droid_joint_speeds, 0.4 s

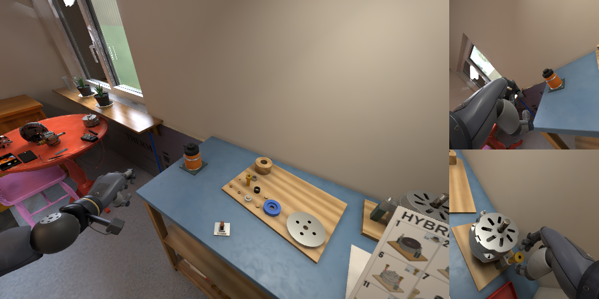R joints 112 110 -101 77 96 -64 -25, 336 -730 199, 1 0 -100, 98 -18 1, 31, tips 15 22 124, 23 65 125, 6 71 125, -10 40 66, -21 39 59. L joints 62 75 -84 129 -4 -42 87, 539 244 177, 56 -12 -82, -80 17 -57, 16, tips 17 -25 106, 17 -68 108, 6 -44 74, -10 -40 66, -22 -39 60. Torso joints 753. Base. Camera 137 -7 618, 79 -8 -60, -10 -99 0

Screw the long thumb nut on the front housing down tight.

[-0.01, 0.01, 0.02, 0.03, -0.02, -0.01, 0.01, 0.64, 0.000, 0.000, 0.000, 0.003, 0.016, 0.001, 0.000, 0.000, 0.000, 0.000, 0.000, 0.000, 0.000, 0.000, 0.000, -0.01, 0.01, 0.00, -0.01, -0.01, 0.02, 0.01, 0.84, 0.000, 0.000, 0.000, 0.000, 0.000, 0.000, 0.000, 0.000, 0.000, 0.000, 0.000, 0.000, 0.000, 0.000, 0.000, 0.000, 0.000, 0.000, 0.000]
